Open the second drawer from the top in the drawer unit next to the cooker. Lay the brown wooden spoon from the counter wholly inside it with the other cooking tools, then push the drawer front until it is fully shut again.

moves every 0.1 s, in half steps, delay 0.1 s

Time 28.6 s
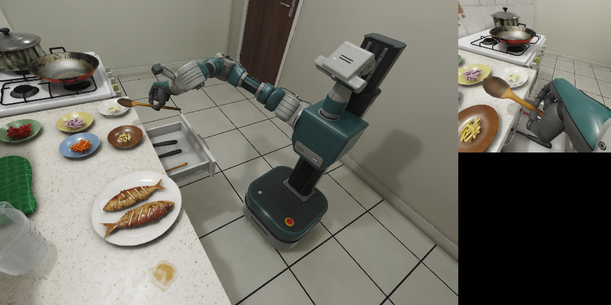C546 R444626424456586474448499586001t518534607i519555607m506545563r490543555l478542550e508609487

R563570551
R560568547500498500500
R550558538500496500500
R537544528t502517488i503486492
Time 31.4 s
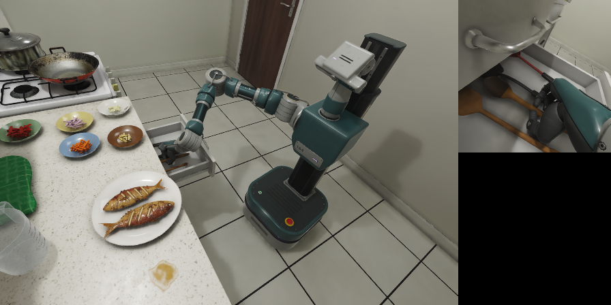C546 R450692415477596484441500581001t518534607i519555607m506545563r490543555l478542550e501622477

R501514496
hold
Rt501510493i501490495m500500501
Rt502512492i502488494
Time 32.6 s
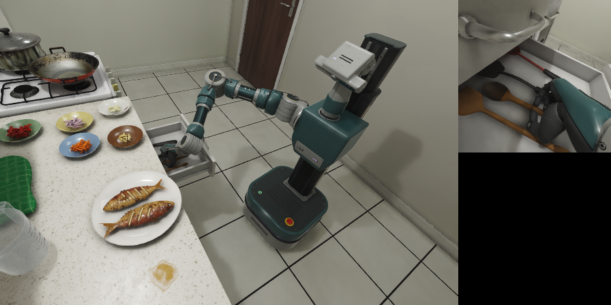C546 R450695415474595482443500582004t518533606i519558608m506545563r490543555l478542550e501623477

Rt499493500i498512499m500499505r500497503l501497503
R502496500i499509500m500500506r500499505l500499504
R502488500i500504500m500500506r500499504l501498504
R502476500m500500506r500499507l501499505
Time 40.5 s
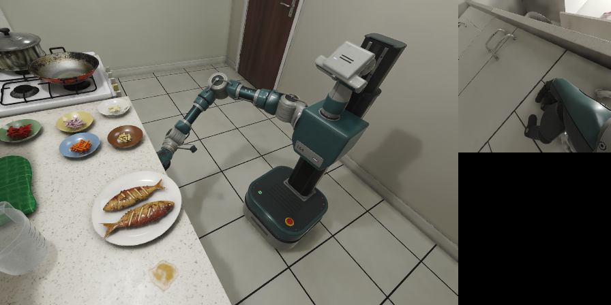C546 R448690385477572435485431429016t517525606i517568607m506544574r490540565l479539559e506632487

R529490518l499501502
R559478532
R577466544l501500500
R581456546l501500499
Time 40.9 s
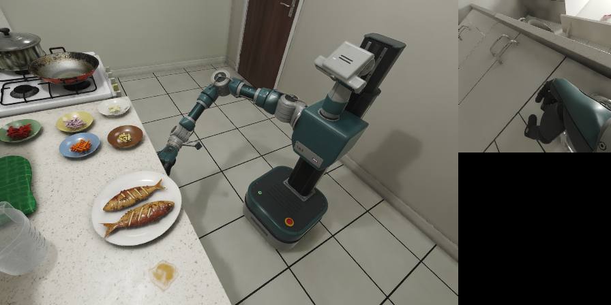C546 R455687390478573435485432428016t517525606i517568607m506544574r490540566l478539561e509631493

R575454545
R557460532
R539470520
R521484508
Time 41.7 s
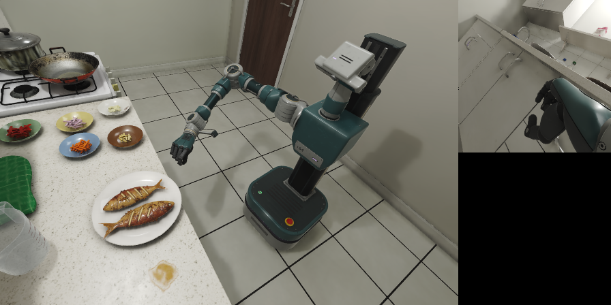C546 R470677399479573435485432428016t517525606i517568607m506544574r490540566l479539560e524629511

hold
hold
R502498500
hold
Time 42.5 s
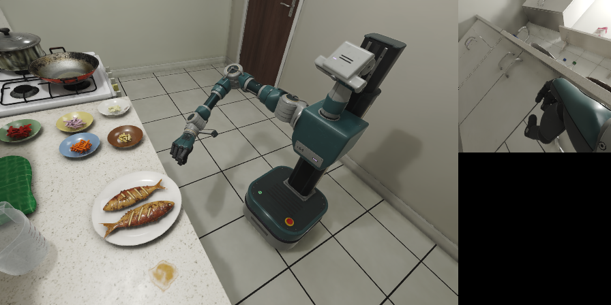C546 R470677399479573435485432428016t517525606i517568607m506544574r490540566l479539560e524629511

done
